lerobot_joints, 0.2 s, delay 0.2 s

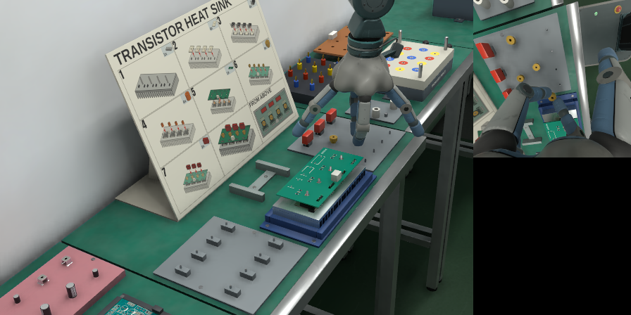R joints 42 -85 5 120 1 53 -84, 425 107 63, 4 2 -100, -60 80 0, 11, tips 0 -15 157, 110 0 149, 0 15 158, -109 0 150. Torso joints 489. Camera -91 1048 659, 56 -65 -51, -78 -62 -6
{"j1.pos": 42.3, "j2.pos": -84.9, "j3.pos": 5.3, "j4.pos": 119.7, "j5.pos": 0.7, "j6.pos": 52.6, "j7.pos": -84.5, "grip.pos": 7, "thumb_x.pos": 0.0, "thumb_y.pos": -14.5, "thumb_z.pos": 157.3, "index_x.pos": 109.6, "index_y.pos": 0.0, "index_z.pos": 149.1, "middle_x.pos": 0.0, "middle_y.pos": 15.2, "middle_z.pos": 158.0, "ring_x.pos": -108.6, "ring_y.pos": 0.0, "ring_z.pos": 149.8, "t1.pos": 489.2}

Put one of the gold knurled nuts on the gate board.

{"j1.pos": 36.0, "j2.pos": -84.4, "j3.pos": 6.1, "j4.pos": 113.2, "j5.pos": -0.4, "j6.pos": 59.1, "j7.pos": -95.0, "grip.pos": 0, "thumb_x.pos": 0.0, "thumb_y.pos": -10.5, "thumb_z.pos": 155.4, "index_x.pos": 107.7, "index_y.pos": 0.0, "index_z.pos": 150.4, "middle_x.pos": 0.0, "middle_y.pos": 8.4, "middle_z.pos": 154.8, "ring_x.pos": -107.4, "ring_y.pos": 0.0, "ring_z.pos": 150.5, "t1.pos": 489.2}
